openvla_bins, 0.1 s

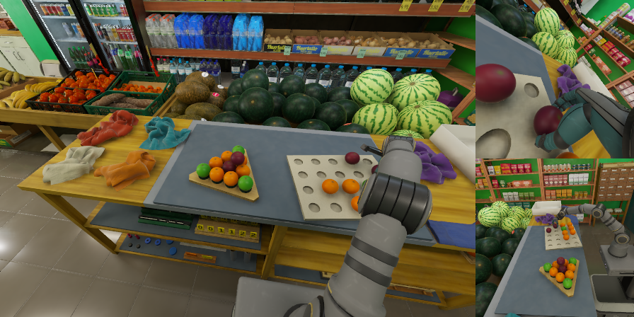R 558 46 719, 4 70 71, 83 -42 37, 50, tips 13 7 105, 18 70 106, 3 69 106. Base. Camera 577, 0 -73 -69

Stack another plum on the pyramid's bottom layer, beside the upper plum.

122 122 122 128 127 124 107 128 129 128 128 127 128 128 127 128 128 128 128
